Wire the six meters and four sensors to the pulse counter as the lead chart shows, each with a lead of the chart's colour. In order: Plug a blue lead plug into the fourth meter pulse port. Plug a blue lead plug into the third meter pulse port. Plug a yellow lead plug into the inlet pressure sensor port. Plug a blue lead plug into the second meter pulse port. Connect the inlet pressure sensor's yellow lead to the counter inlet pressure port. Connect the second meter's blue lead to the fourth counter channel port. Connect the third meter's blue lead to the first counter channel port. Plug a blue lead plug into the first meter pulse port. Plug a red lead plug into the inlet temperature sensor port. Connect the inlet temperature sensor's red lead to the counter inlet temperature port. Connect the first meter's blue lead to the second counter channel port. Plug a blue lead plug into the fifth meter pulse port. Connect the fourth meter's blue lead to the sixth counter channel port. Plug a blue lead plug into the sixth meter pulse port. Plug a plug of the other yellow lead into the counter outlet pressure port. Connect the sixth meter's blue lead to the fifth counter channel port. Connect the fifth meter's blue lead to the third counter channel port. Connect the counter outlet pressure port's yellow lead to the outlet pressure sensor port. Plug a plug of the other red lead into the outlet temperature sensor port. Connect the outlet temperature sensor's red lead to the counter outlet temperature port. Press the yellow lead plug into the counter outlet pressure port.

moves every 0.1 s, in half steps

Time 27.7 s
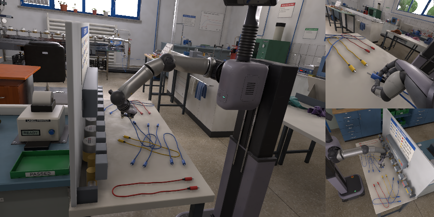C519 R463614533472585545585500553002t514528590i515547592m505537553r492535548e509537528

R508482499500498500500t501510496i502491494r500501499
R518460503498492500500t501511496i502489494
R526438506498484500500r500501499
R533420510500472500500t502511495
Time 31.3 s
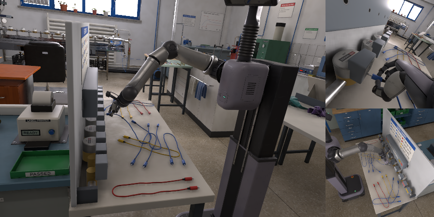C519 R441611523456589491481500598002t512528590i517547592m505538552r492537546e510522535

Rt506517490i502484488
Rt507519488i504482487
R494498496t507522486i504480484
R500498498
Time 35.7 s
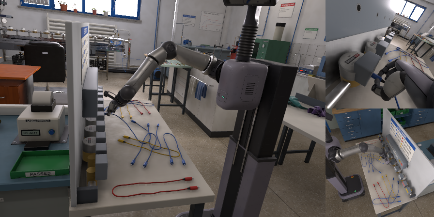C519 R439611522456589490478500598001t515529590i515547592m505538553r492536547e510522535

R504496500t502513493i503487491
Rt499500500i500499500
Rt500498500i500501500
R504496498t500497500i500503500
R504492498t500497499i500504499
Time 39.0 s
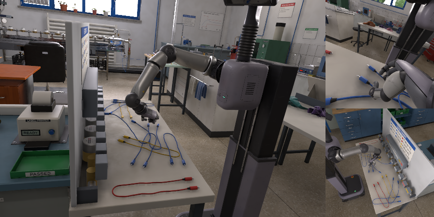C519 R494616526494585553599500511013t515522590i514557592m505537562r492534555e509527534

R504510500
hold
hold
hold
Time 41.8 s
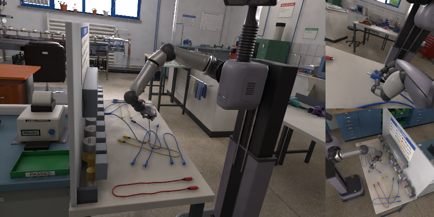C519 R493615535497585553600500506002t515528590i516546592m506537555r492534549e509526540

hold
Rm500501498r500501499
R502498498
hold
hold
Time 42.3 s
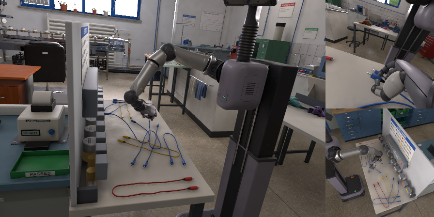C519 R493614535497585553600500505002t515528590i516546592m506538552r492535548e509525540

Rr500501499
R502498498
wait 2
R506496500
R512492501500498500500t502517490i503485490
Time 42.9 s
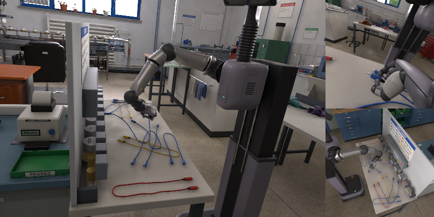C519 R493614535497585553600500506002t515528590i516546592m506538552r492536547e509525540

R524480502500492500500
R534470504500482500500
R540460499498470500500
R535456491498460500500
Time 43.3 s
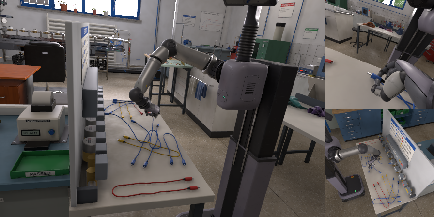C519 R498610535492585552599500515002t515528590i516547592m506538552r492536547e511519541

R521458479498454500500
R504464468500454500500
R489468457500454498500
R479470451500454498500
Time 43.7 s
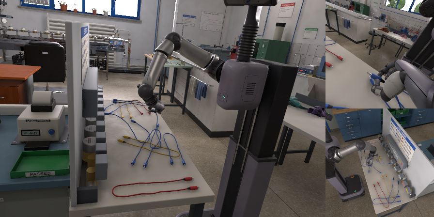C519 R499603530478586547591500543002t515528590i516547592m506538552r492536547e514512537

R476470450500454498500
R474472450498454500500
R476472448498454500500
R476470450498452500500
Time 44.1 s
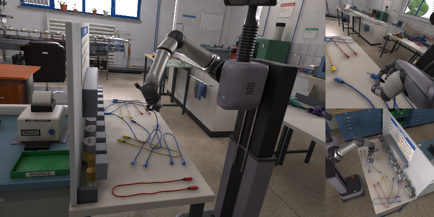C519 R494599522468586539577500564002t515528590i516547592m506538552r492536547e516509531

R476470450500452500500
R474472450500454500500
R469478452500454500500
R461486453498454498500
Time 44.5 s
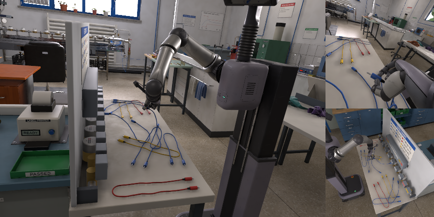C519 R488594512457586526552500585002t515528590i516547592m506538552r492536547e519506526

R445504456498452498500
R431520461500454500500e496520474
R421536465500454500500
R420544472500454500500
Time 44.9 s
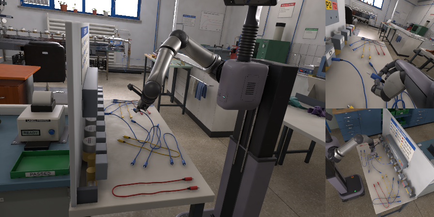C519 R476596504452587513526500597002t515528590i516547592m506538552r492536547e518509522

R420550476500452500500
R420550480500452500500
R423548481498454500500
R429544485498460500500
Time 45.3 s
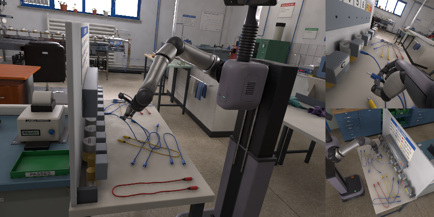C519 R462605499452587499497500600002t514528590i516547592m506538552r492536547e515517520

R449534490498472500500
R470520494
R486508497
R494502498
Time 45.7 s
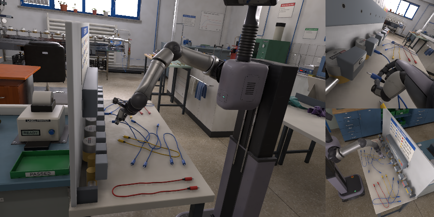C519 R454610498452588492485500599002t515528590i516547592m506538552r492536547e513522520

R498500498
hold
hold
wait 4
R504498502
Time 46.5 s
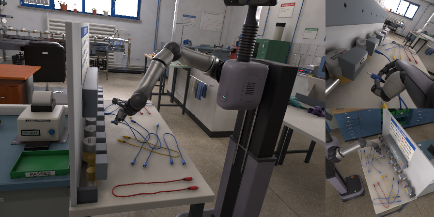C519 R454611498452587492485501599002t515528590i516547592m506538552r492536547e513523520

hold
hold
hold
R492498497502496500500
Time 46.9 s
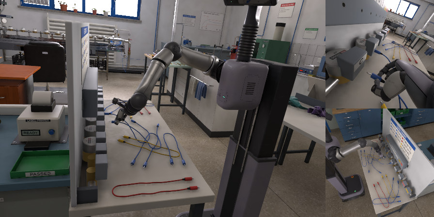C519 R454611498452587492485501599002t514528590i516547592m506538552r492536547e513522520

R484498495502494498500
R479498493502494498500
R479498493
R481498493
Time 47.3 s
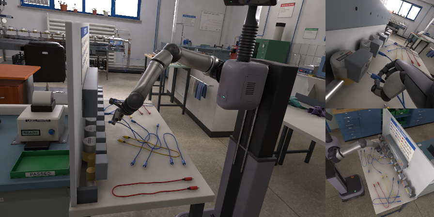C519 R450611497454588491482500598002t515528590i516547592m506538552r492536547e513524520

R483498493
R490498497
hold
hold
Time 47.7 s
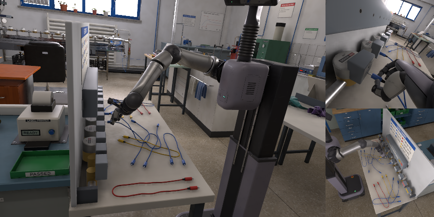C519 R449610497454588491482500598002t513528590i515547592m506538552r492536547e513526520

hold
R500498500
R508498501
R512500503
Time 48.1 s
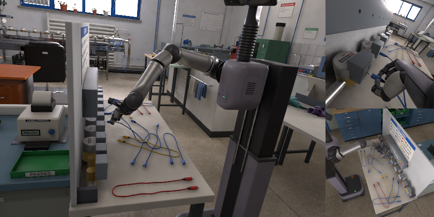C519 R449610497453588491482500598002t514528590i516547592m506538552r492536547e513525520

R516500503t504517490
hold
R510496501
hold
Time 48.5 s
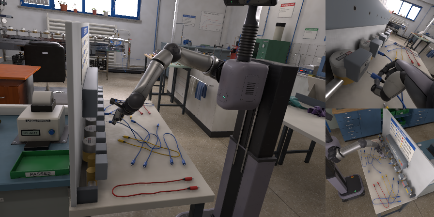C519 R451610497453588491481500598002t515528590i516547592m506538552r492536547e513524520

hold
hold
R502500500500498498500
R500502502502494496500
R496502500
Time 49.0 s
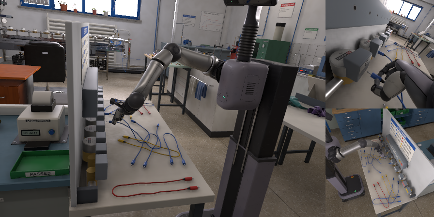C519 R451611497454589491480500598002t515528590i516547592m506538552r492536547e513524521

R492500499
R486498495
R483498493
hold
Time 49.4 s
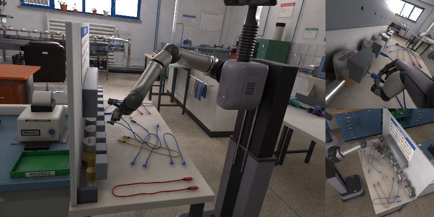C519 R449611497455589491479500598002t515528590i516547592m506538552r492536547e512525520

hold
hold
hold
R496496496t503522485i505481485
R491494493t503523484i505480484
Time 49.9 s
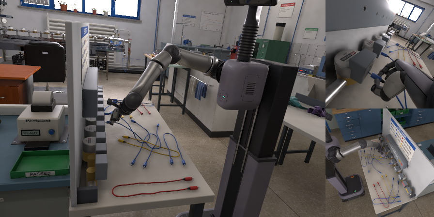C519 R448611497455589491479499598002t515528590i516547592m506538552r492536547e512526520

R487494491t504524483i506478483
R483496491
R481496491
R481496491
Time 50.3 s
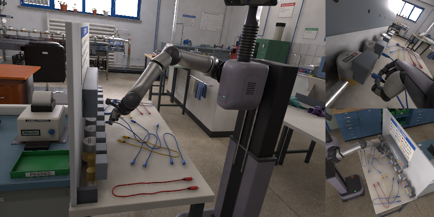C519 R447611496456589491479499598001t514529590i515547592m506538552r492536547e512528519

R479496489
R479496489
Rt504523485i506477481
R483496491
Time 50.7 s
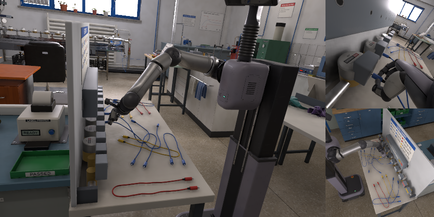C519 R446611496456589491479499598001t513529589i515547592m506538552r492536547e512529519

R490496495
R498498498
R506498500
R508496501
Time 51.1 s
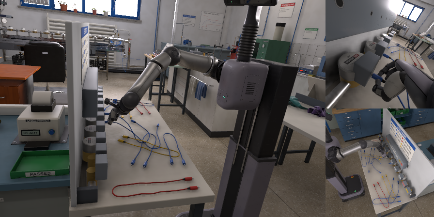C519 R446611496455589491479500598001t513529590i515547592m506538552r492536547e512528520

hold
R506496500
hold
hold
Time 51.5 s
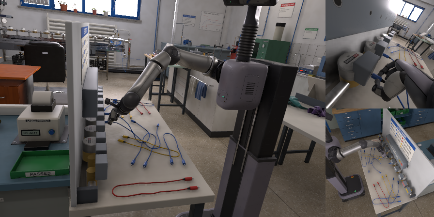C519 R446611496455589491479500598001t514529590i515547592m506538552r492536547e512527520

R502496496
R500496494
R495496492
R489496491
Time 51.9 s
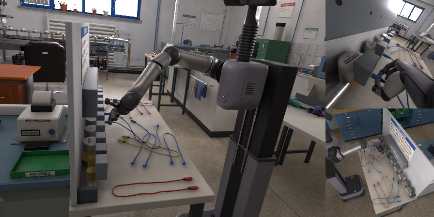C519 R446611496456589491479500598001t514529590i515547592m506538552r492536547e512528520

R485496489
R483496489
R483498489
R485498489
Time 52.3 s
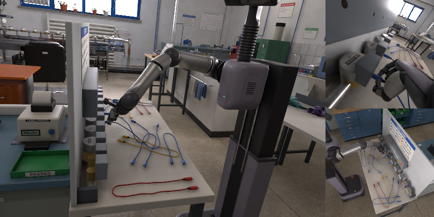C519 R445611496456589491480499598000t512530590i515548593m506538552r492536547e512529519

R485498489
hold
R494496494
R502496498
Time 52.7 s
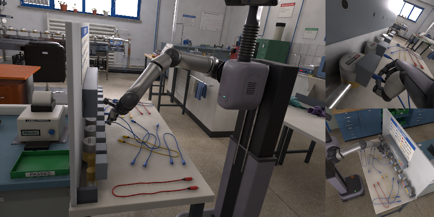C519 R445611496455589491480500598000t512530590i515548593m506538552r492536547e512529519

R506496500
R508496501
R508496499
hold
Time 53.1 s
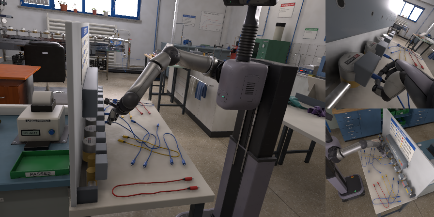C519 R446611496455589491479500598001t513529590i515547592m506538552r492536547e512527520

R506496500
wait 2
R504496498t502513493i503486492
Rt500501500i500499500
Rt500498500i500501500
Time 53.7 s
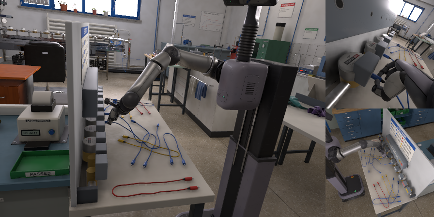C519 R446611496455589491479500598002t513529591i515547593m506538552r492536547e512527520

R502496498t500497500i500503500
R506490500t500497499i500503499
R510480501t500493499i499508498m500499502r500499502
R520460505t501495500i499508498m500499505r500498505
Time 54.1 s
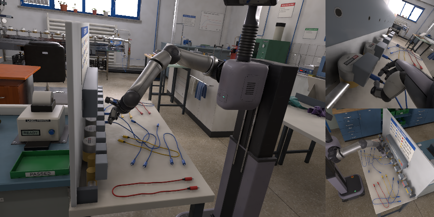C519 R447609496455589491479500598010t513523590i515554592m506537553r492536548e512526520

R526446506i499505499r500498505
R525450506t501500500m500500505r500498505
R518464505m500500505r500499504
R510480503m500500505
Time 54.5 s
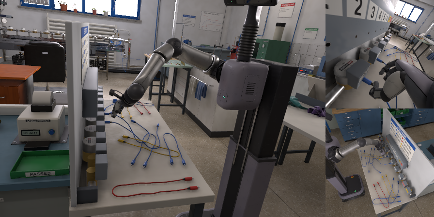C519 R450601497455589491479500598013t514522590i514557591m506537560r492533554e514518523

Rr500500502
hold
hold
B500501500
B500510501
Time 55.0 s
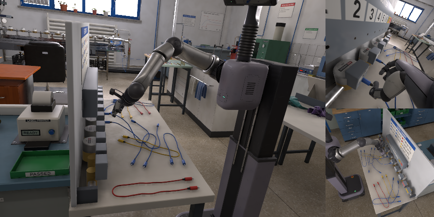C519 R451600497455589491479500598013t514522590i514557591m506537562r492533555e514517523

B499525502
R505498492500500500500 B498539502
R507496485 B497547503
B497547503
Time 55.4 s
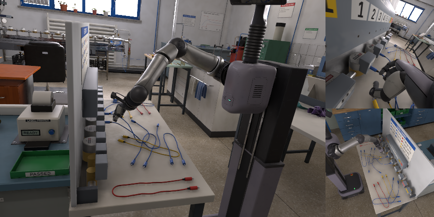C519 R454600485456589490478500598013t514522590i514557591m506537562r492533555e519517508

B498538503
B499524502
hold
hold
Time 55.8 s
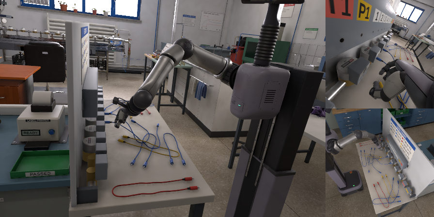C519 R459600469455589490478500597013t514522590i514557591m506537562r492533555e522517497

hold
hold
hold
hold
